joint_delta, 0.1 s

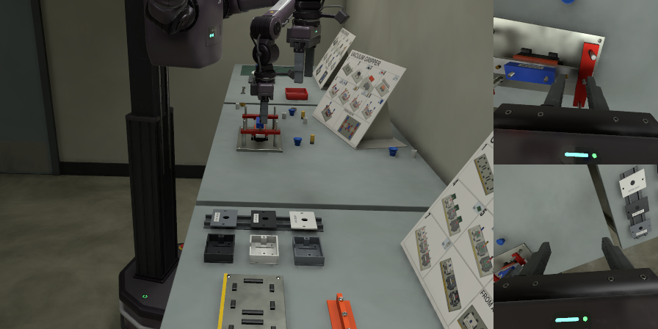R joints 147 45 -145 94 -79 36 130, 494 -351 1155, 0 0 -100, -10 -100 0, 79. L joints 100 1 -108 109 -70 3 36, 323 -58 950, 0 -1 -100, 32 -95 1, 32. Torso joints 783. Base. Camera 699 -1585 1390, -25 90 -36, 96 28 2

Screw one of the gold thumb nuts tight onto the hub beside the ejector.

R499501500501502498502500 L526591493567500505502503 T502 B500500500
